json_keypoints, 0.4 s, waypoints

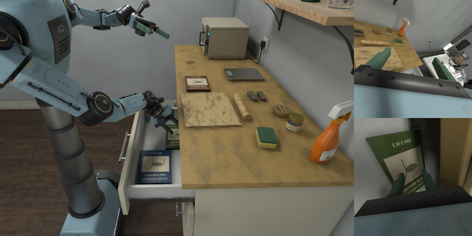R 497 84 813, 64 0 -77, 77 0 64, 44. L 427 172 1241, 71 -66 -23, -58 -74 33, 110. Camera 479 -819 1477, 2 83 -55, 100 -3 0
{"right": {"points": [420.4, 84.1, 905.2, 472.1, 83.9, 792.3, 521.5, 83.7, 833.0]}, "left": {"points": [341.8, 251.3, 1269.3, 389.8, 123.7, 1263.1, 465.1, 220.4, 1219.6]}}

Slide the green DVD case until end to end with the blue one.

{"right": {"points": [426.8, 84.6, 892.8, 478.9, 84.2, 780.1, 528.2, 84.1, 821.1]}, "left": {"points": [341.9, 251.5, 1269.1, 389.9, 123.9, 1262.9, 465.2, 220.6, 1219.4]}}
